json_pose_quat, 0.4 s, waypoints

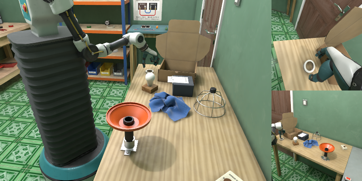R 528 -276 63, 0 0 -100, 98 -22 0, 71, tips 15 4 124, 23 90 126, 6 90 125, -10 40 66, -21 39 59. Base. Camera -339 -1192 574, 55 68 -49, 77 -63 -1
{"arm": {"position": [0.528, -0.276, 0.063], "rotation": [0.001, -0.780, -0.626, 0.000], "gripper": 0.071, "thumb": [0.015, 0.004, 0.124], "index": [0.023, 0.090, 0.126], "middle": [0.006, 0.090, 0.125], "ring": [-0.010, 0.040, 0.066], "little": [-0.021, 0.039, 0.059]}, "base": [0.000, 0.000, 0.000]}

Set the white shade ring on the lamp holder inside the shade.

{"arm": {"position": [0.530, -0.274, 0.016], "rotation": [-0.003, -0.777, -0.629, -0.001], "gripper": 0.070, "ring": [-0.010, 0.040, 0.065], "little": [-0.021, 0.039, 0.060]}}
